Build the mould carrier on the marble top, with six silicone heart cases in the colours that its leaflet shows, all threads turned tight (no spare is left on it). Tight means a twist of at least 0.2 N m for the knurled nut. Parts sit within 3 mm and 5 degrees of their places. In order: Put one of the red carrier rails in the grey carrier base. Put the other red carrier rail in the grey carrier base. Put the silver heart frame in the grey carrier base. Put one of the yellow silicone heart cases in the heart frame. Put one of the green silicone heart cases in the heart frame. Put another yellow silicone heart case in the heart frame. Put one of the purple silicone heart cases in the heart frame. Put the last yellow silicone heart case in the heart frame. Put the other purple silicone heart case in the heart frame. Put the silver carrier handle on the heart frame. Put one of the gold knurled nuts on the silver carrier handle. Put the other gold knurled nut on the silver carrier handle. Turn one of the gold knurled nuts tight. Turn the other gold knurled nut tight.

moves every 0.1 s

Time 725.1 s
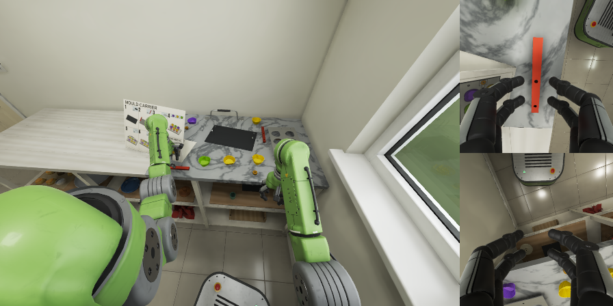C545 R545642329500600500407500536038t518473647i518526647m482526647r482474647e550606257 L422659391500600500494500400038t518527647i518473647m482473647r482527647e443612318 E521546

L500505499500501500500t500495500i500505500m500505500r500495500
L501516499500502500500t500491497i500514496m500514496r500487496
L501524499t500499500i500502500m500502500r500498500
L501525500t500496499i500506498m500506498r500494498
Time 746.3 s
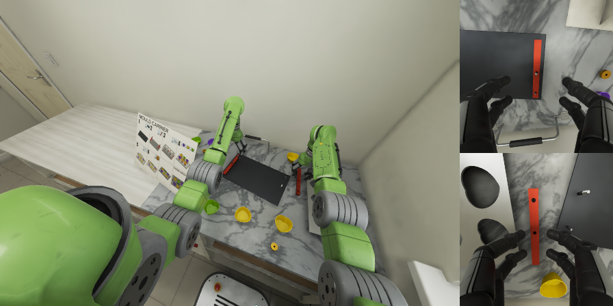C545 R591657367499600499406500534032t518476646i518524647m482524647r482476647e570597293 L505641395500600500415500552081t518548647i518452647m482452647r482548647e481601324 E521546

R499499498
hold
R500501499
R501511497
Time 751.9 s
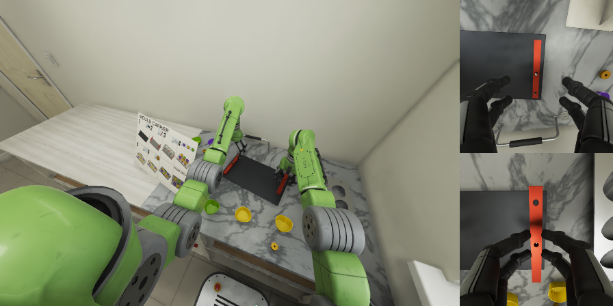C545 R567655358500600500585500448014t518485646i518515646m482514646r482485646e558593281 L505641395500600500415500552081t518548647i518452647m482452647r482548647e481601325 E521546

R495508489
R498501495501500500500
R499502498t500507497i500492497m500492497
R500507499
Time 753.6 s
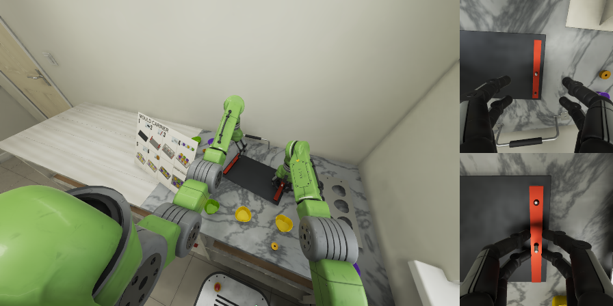C545 R566666356500600501585500448016t518485646i518516646m482515646r482484646e557600278 L505640395500600500415500552081t518548647i518452647m482452647r482548647e481601325 E521546

Rt500498500i500502500m500502500r500498500
Rt500498500i500503500m500503500r500498500
Rt500496500i500504500m500505500r500496500
Rt500497500i500503500m500504500r500498500
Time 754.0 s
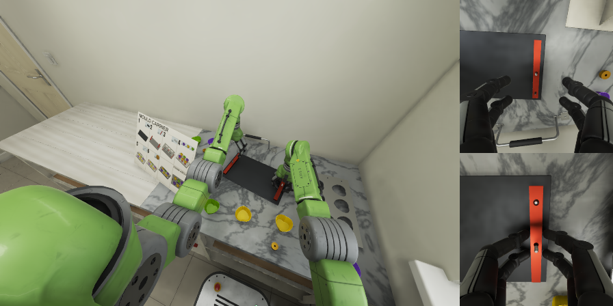C545 R566665356500600501585500448021t518482646i518519646m482518646r482481646e557600278 L505640395500600500415500552081t518548647i518452647m482452647r482548647e481600325 E521546

hold
Rm500501500
hold
hold
R500485499e501500502 Le501499502
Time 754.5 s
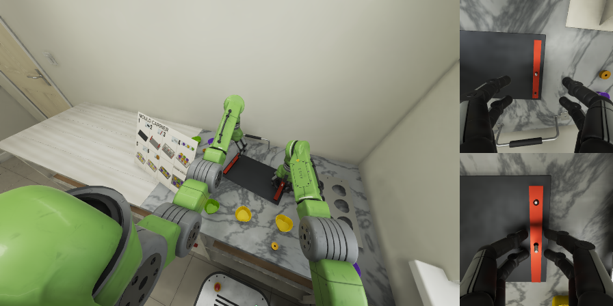C545 R566665356500600501585500448024t518480646i518520646m482520646r482480646e557600278 L505640395500600500415500552081t518548647i518452647m482452647r482548647e481600325 E521546

R501471498500503500500t500497500i500503500m500503500r500497500
R504461497500513500500t500491500i500509500m500509500r500491500
R508463495500526500500t500486500i500514500m500514500r500486500
R512477494500539501500t500483501i500517501m500518501r500482501
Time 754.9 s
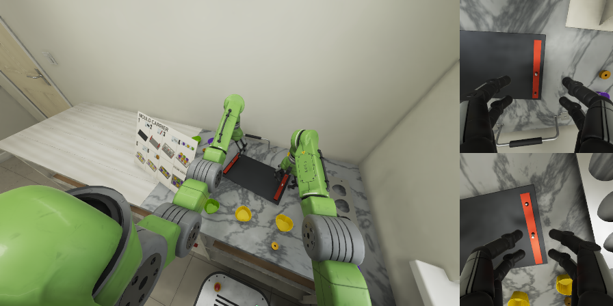C545 R568650355500600502570501429046t518469646i518531646m482530646r482470646e558596278 L505639395500600500415500552081t518548647i518452647m482452647r482548647e481600325 E521546

R514492493500548501500t500482500i500518500m500519500r500481500
R516501492499552501500t500482500i500519500m500519500r500481500
R516502493499552500500t500482500i500519500m500519500r500481500
R516502493500551500500t500482500i500519500m500519500r500481500
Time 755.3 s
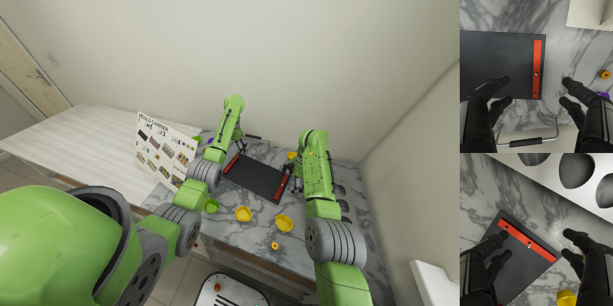C545 R574651352500600501505501400092t518446647i518553647m482553647r482447647e560599277 L505639395500600500415500552081t518548647i518452647m482452647r482548647e481600325 E521546

R516502492500552500500t500485500i500519500m500518500r500481500
R516502492500552501500t500483500i500518500m500518500r500482500
R516502492500552500500t500488500m500512500
R515502493500552500500t500492500
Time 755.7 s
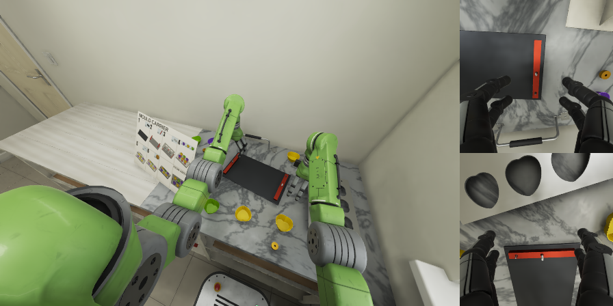C545 R581652350500600501436501423126t518426647i518574647m482574647r482426647e563604276 L505639395500600500415500552081t518548647i518452647m482452647r482548647e481600325 E521546

R515502493500552500500t500499500
R516501493500552501500
R516501492500551501500
R516501492500551500500
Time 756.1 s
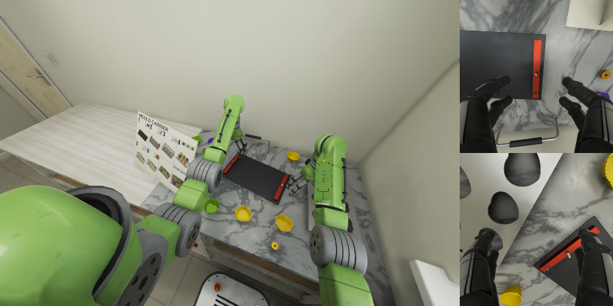C545 R588652347500600501401500486126t518426647i518574647m482574647r482425647e566609275 L505639395500600500415500552081t518548647i518452647m482452647r482548647e481600325 E521546

R515502492500552500500
R516502493500552500500
R515502493500552501500
R516501493500552500500
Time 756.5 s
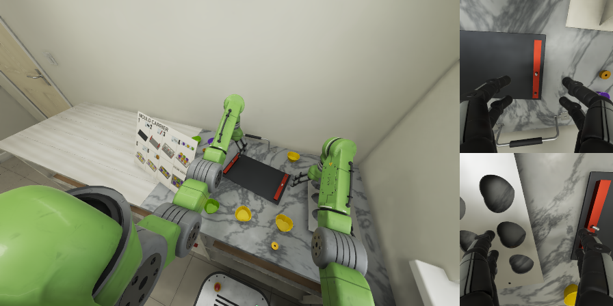C545 R594653345500600501418500557126t518426647i518574647m482574647r482425647e568613275 L505639395500600500415500552081t518548647i518452647m482452647r482548647e481600325 E521546

R516501493500552500500e507503499
R515502493500551500500
R515502492500551500500
R515502492500551500500e508504500
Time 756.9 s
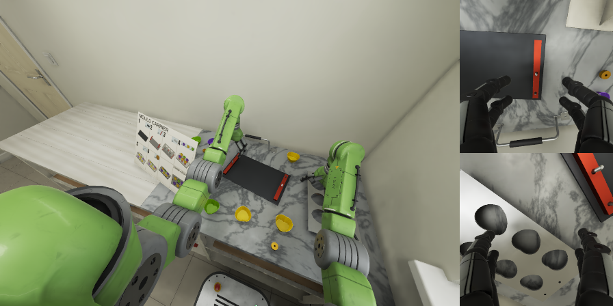C545 R600655342500600500477500597126t518426647i518574647m482574647r482425647e571616274 L505640395500600500415500552081t518548647i518452647m482452647r482548647e481600325 E521546

R515501493500548500500e507500499
R512501494500539500500e506499499
R508501495501529500500
R504499497501516500500
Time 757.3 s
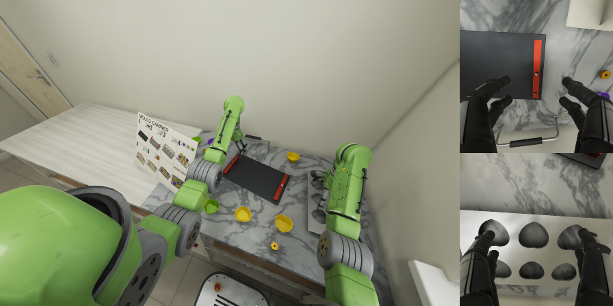C545 R605656340500600500525500597126t518426647i518574647m482574647r482425647e573617273 L505640395500600500415500552081t518548647i518452647m482452647r482548647e481601325 E521546

hold
hold
hold
R499511496499502500500
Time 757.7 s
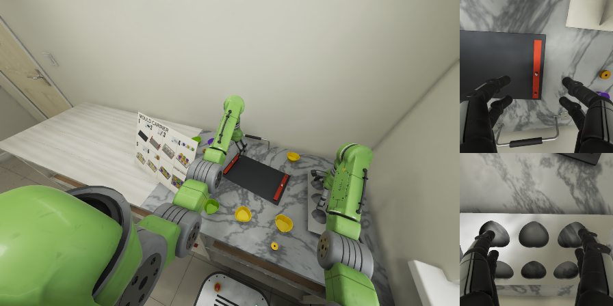C545 R605656340500600501529499596126t518426647i518574647m482574647r482425647e574617273 L505640395500600500415500552081t518548647i518452647m482452647r482548647e481601325 E521546

R500522494499505500500
R500526495
R500522498
R499513499
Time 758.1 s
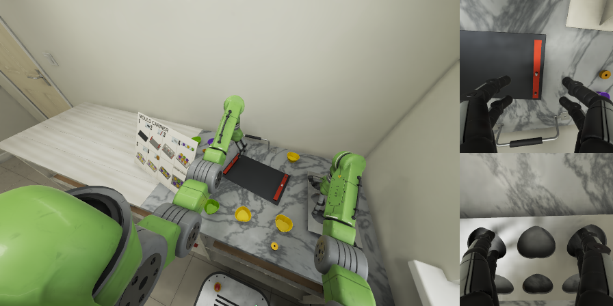C545 R605666339500600499534501594126t518426647i518574647m482574647r482425647e573622272 L505640395500600500415500552081t518548647i518452647m482452647r482548647e481601325 E521546

R499504499
hold
hold
Ri500497500m500497500r500503500 L499489498
Ri500491500m500491500r500509500 L500478498
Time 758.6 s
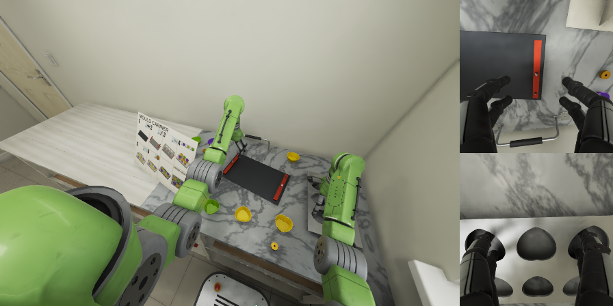C545 R605667339500600500533500594126t518426647i518574647m482574647r482426647e573623271 L505640395500600500415500552081t518548647i518452647m482452647r482548647e481600325 E521546

Ri500488500m500488500r500512500e501500502 L500473499e501475502
Rt500502500i500501500m500497500r500503500e501501502 L499477499e500475501
Rt500518504i500484505m500483505r500517505 L499485499
Rt500535506i500458505m500459504r500542504 L499494498
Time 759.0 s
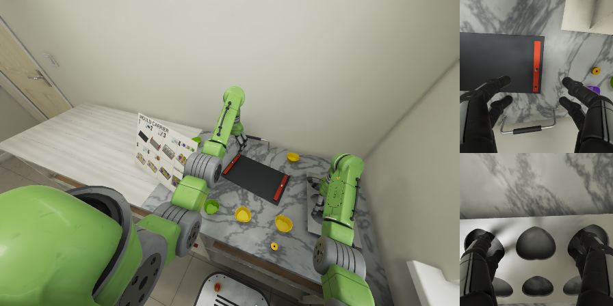C545 R605668339500600500533500594123t518429648i518568648m482565648r482435648e573624271 L505631395500600500415500552081t518548647i518452647m482452647r482548647e481592325 E521546

Rt500545504i500436498m500439497r500561497
R499498499t502541502m500440495r500560495
R499487499
R497474500500499500500r500556495
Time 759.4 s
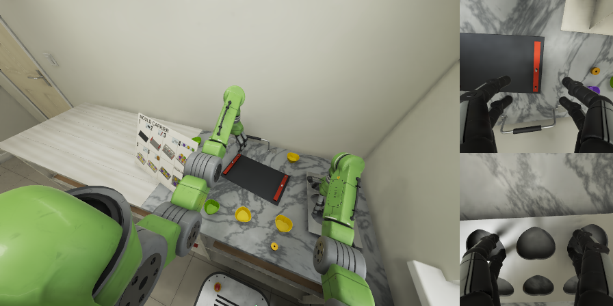C545 R605666339500600499534501594115t514433649i518564649m482561650r482441650e573624271 L505631395500600500415500552081t518548647i518452647m482452647r482548647e481592325 E521546

R487462505501493500500i499440496m499442495r499556495
R473460510500486499500
R457472517500478499500i499440496m499442495r499556495
R445488522500472499500i499440496m499442495r499556495
